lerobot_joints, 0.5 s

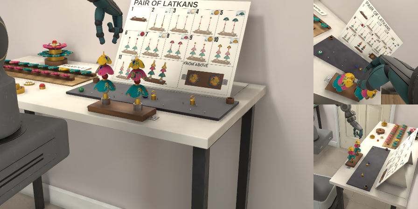R joints -14 1 -16 118 -20 32 34, 473 -32 187, -8 3 -100, 92 -38 -9, 15, tips 13 20 104, 13 59 105, 5 36 62. Torso joints 464. Camera -422 -512 344, 88 35 -31, 36 -93 0
{"j1.pos": -13.7, "j2.pos": 1.1, "j3.pos": -15.7, "j4.pos": 118.2, "j5.pos": -19.8, "j6.pos": 32.0, "j7.pos": 34.4, "grip.pos": 19, "thumb_x.pos": 12.5, "thumb_y.pos": 19.8, "thumb_z.pos": 104.1, "index_x.pos": 13.0, "index_y.pos": 58.6, "index_z.pos": 105.1, "middle_x.pos": 5.3, "middle_y.pos": 36.5, "middle_z.pos": 62.0, "t1.pos": 464.1}

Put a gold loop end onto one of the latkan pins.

{"j1.pos": 14.1, "j2.pos": 21.3, "j3.pos": -2.4, "j4.pos": 106.2, "j5.pos": 29.2, "j6.pos": 20.5, "j7.pos": -40.4, "grip.pos": 0, "thumb_x.pos": 13.9, "thumb_y.pos": 32.7, "thumb_z.pos": 100.8, "index_x.pos": 14.9, "index_y.pos": 45.3, "index_z.pos": 101.5, "middle_x.pos": 5.3, "middle_y.pos": 36.4, "middle_z.pos": 61.2, "t1.pos": 464.1}
